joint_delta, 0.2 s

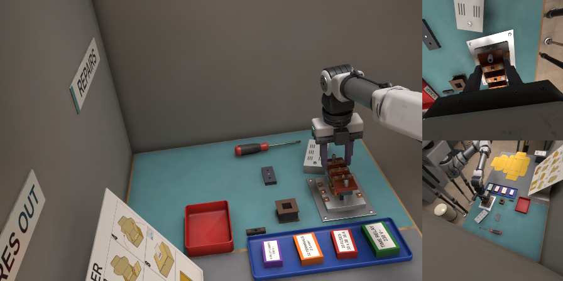R joints -51 110 88 134 -106 -77 -172, 566 -110 91, 0 -1 -100, -100 0 0, 48. Torso joints 625. Base. Camera 846 821 785, 2 -85 -53, -99 6 -13

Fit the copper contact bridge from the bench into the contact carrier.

R500500500500500500500512 B500500500
